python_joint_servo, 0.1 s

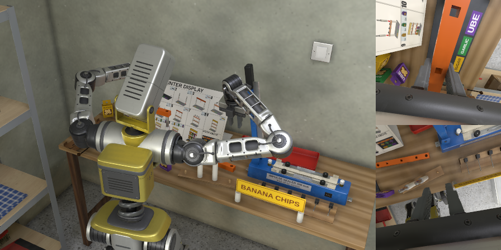R joints 155 79 -114 129 -69 107 65, 304 -321 346, 25 -7 -97, -26 -97 0, 27. L joints 106 27 -109 68 -72 86 -64, 551 178 209, 0 1 -100, -98 21 1, 25. Torso joints 370. Base. Camera -1172 -539 1294, 81 23 -54, 27 -96 0
right.servo_j([2.704, 1.382, -1.997, 2.258, -1.209, 1.865, 1.131])
right.gripper.move(0.027)
left.servo_j([1.857, 0.471, -1.896, 1.195, -1.264, 1.497, -1.114])
left.gripper.move(0.025)
torso.move(0.370)
base.move(0.000, 0.000, 0.000)

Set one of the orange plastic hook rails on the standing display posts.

right.servo_j([2.706, 1.379, -1.995, 2.255, -1.206, 1.867, 1.130])
left.servo_j([1.855, 0.469, -1.931, 1.203, -1.253, 1.462, -1.115])
left.gripper.move(0.000)
torso.move(0.369)
